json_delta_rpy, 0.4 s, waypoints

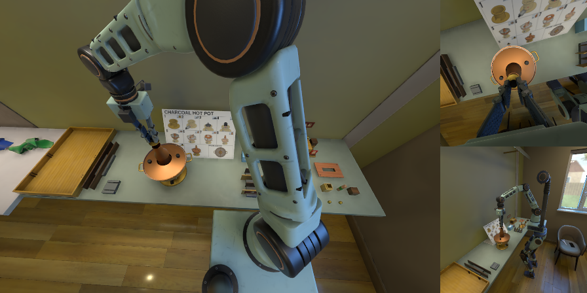R 333 419 1057, 0 0 -100, 1 -100 0, 16. Base. Camera -7 139 1493, 58 3 -81, 5 -100 0

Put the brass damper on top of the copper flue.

{"arm": {"position": {"x": -0.1, "y": -0.1, "z": -16.2}, "rotation": {"roll": 0.0, "pitch": 0.0, "yaw": -0.1}, "grip": 0.00}, "base": {"forward": 0.1, "left": 0.0, "turn_left": 0.0}}
